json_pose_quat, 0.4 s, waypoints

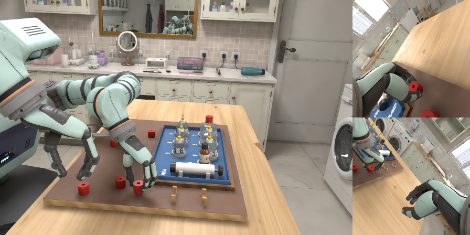R 524 -332 186, 0 0 -100, 97 25 0, 17, tips 12 25 104, 18 54 105, 3 54 105. L 572 -135 48, 0 0 -100, -96 29 0, 19, tips 13 -21 105, 18 -53 106, 4 -52 106. Base. Camera 751 -708 425, -16 93 -33, 98 18 4
{"right": {"position": [0.524, -0.332, 0.186], "rotation": [0.002, -0.612, -0.791, 0.000], "gripper": 0.017, "thumb": [0.012, 0.025, 0.104], "index": [0.018, 0.054, 0.105], "middle": [0.003, 0.054, 0.105]}, "left": {"position": [0.572, -0.135, 0.048], "rotation": [0.000, -0.594, 0.804, 0.000], "gripper": 0.019, "thumb": [0.013, -0.021, 0.105], "index": [0.018, -0.053, 0.106], "middle": [0.004, -0.052, 0.106]}, "base": [0.000, 0.000, 0.000]}

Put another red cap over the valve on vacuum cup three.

{"right": {"position": [0.524, -0.332, 0.187], "rotation": [0.001, -0.612, -0.791, 0.000]}, "left": {"position": [0.610, -0.076, 0.090], "rotation": [0.001, -0.595, 0.804, 0.000], "gripper": 0.004, "thumb": [0.014, -0.031, 0.102], "index": [0.018, -0.046, 0.104], "middle": [0.004, -0.049, 0.105]}}
